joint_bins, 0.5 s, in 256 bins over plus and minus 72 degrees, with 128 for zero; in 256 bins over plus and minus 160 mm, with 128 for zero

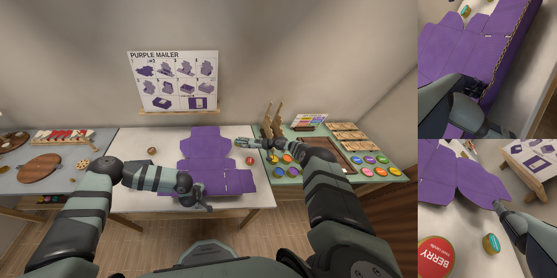R joints 82 31 4 39 -56 -20 -49, 608 -298 50, 17 21 -96, 62 74 27, 23, tips 47 87 62, 22 118 85, 4 129 86, -15 122 82. L joints 80 15 67 112 59 45 -22, 374 6 21, -14 6 -99, -91 37 16, 79, tips 13 7 104, 18 -86 105, 3 -84 105, -10 -86 102. Torso joints 774. Base. Camera 132 -11 725, 66 -7 -75, -11 -99 0

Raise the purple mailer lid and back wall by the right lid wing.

131 120 119 148 141 161 115 74 128 128 128 128 128 128 128 128 128 128 128 128 127 128 127 127 126 128 127 255 128 128 128 128 128 128 128 126 129 128 128 128 128 128 128 128
